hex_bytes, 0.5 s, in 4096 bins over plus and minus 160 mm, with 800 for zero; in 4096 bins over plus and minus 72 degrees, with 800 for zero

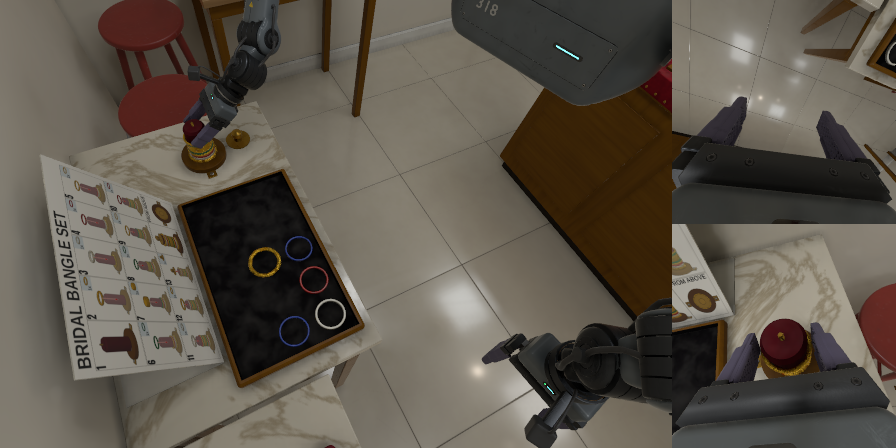R -316 732 664, -69 65 -31, -41 0 91, 68. L 302 601 68, -5 100 1, -59 -3 81, 94. Base. Camera 829, 4 87 49, 100 -5 0

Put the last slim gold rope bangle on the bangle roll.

8008018008068018071CB800800800800800800000800800800
